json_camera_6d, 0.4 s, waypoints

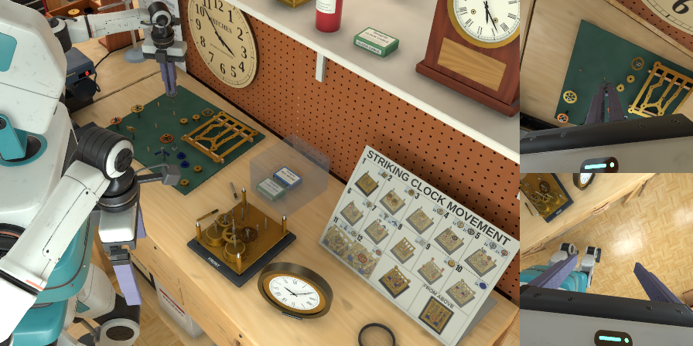R -212 155 969, 1 71 70, 10 70 -71, 128. L -285 -274 1818, 2 71 70, 98 13 -16, 8. Base. Camera 1199, -1 -71 -70
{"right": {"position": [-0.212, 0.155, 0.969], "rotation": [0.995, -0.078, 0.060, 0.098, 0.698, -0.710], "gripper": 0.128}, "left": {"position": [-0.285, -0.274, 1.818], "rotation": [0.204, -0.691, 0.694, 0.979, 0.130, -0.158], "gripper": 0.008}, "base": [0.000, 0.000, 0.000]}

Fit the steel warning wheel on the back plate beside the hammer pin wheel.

{"right": {"position": [-0.211, 0.155, 0.969], "rotation": [0.995, -0.078, 0.060, 0.098, 0.698, -0.709], "gripper": 0.128}, "left": {"position": [-0.240, -0.233, 1.727], "rotation": [0.205, -0.688, 0.696, 0.979, 0.133, -0.156], "gripper": 0.000}, "base": [0.000, 0.000, 0.000]}
